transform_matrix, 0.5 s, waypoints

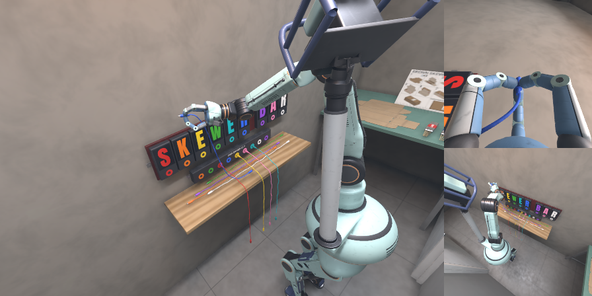R 446 397 1326, 40 91 10, 37 -26 89, 7, tips 0 -10 131, 10 6 131, -11 7 132. Base. Camera -244 711 1661, 68 -47 -56, -62 -78 -10
matrix: -0.840 0.368 0.398 0.446 0.318 -0.259 0.912 0.397 0.438 0.893 0.100 1.326; gripper: 0.007; thumb: 0.000 -0.010 0.131; index: 0.010 0.006 0.131; middle: -0.011 0.007 0.132
base: 0.000 0.000 0.000

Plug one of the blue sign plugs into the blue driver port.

matrix: -0.864 0.315 0.393 0.457 0.252 -0.407 0.878 0.406 0.436 0.858 0.272 1.426; gripper: 0.003; thumb: 0.000 0.006 0.118; index: -0.011 -0.006 0.109; middle: 0.011 -0.007 0.109
